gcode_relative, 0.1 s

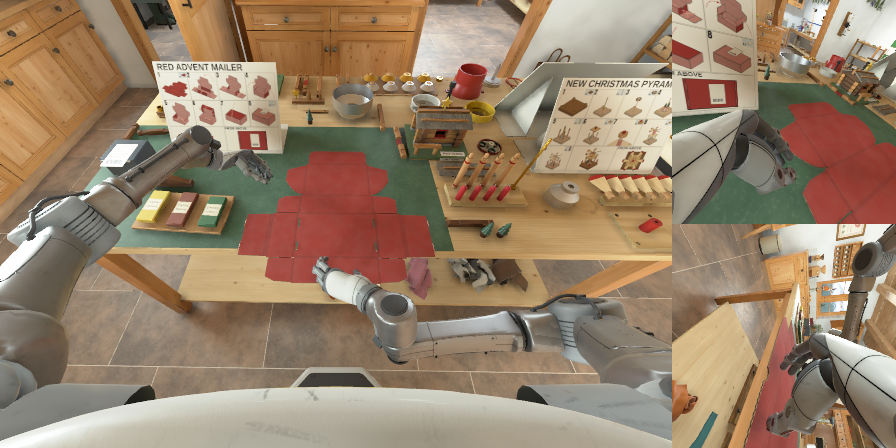R 427 -10 786, 75 -3 -66, 15 98 12, 69, tips 12 9 134, 25 93 136, 6 94 135, -11 94 131. L 743 229 823, -27 -69 -67, -96 20 18, 10, tips 16 -37 134, 25 -63 135, 6 -64 135, -11 -64 131. Base. Head 0 54. Camera 128 1 1427, 58 0 -82, 0 -100 0

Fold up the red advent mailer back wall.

T1 G91 G1 X1.9 Y-0.6 Z-5.7 A0.0 B0.0 C0.0 S69.1
T2 G91 G1 X0.0 Y0.0 Z0.0 A0.0 B0.0 C0.0 S10.3
